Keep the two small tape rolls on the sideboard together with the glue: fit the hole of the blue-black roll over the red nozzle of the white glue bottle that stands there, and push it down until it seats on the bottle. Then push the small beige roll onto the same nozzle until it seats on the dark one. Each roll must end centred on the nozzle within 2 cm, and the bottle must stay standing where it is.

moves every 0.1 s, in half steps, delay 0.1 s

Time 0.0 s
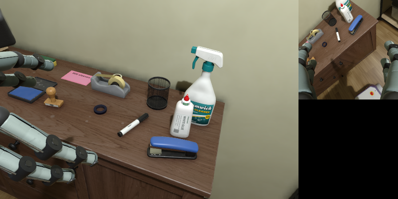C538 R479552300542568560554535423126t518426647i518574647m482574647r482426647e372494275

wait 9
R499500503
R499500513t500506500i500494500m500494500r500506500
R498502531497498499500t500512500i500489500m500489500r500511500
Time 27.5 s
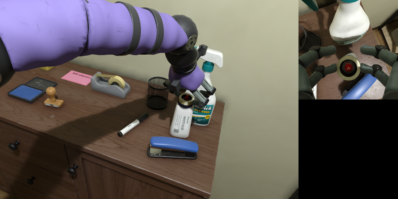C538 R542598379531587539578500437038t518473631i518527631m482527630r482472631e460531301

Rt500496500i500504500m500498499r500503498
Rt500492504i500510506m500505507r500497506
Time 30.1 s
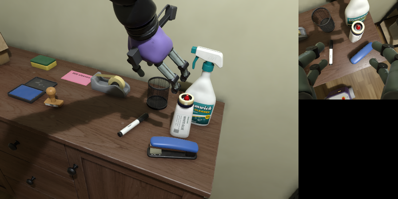C538 R516571362532586539577500437085t518450647i518551647m482550647r482450647e434504284

hold
hold
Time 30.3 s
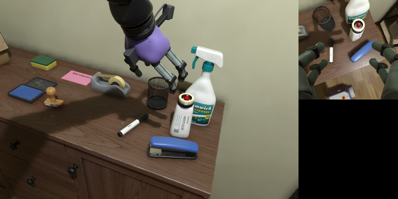C538 R516571361532586539578500437085t518450647i518551647m482550647r482450647e433503283

hold
hold
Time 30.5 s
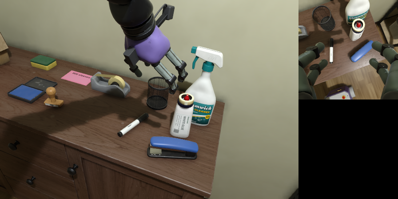C538 R516571361531586539578500437085t518450647i518551647m482550647r482450647e433503283

hold
hold
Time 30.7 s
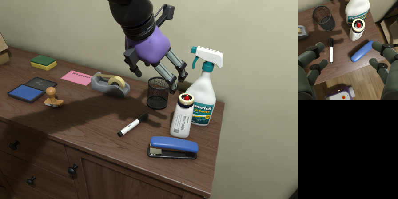C538 R516571361531587539578500437085t518450647i518551647m482550647r482450647e433503283

hold
hold
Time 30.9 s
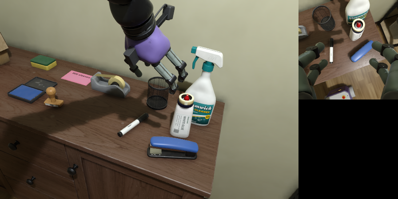C538 R516571361531587539578500437085t518450647i518551647m482550647r482450647e433503283

done
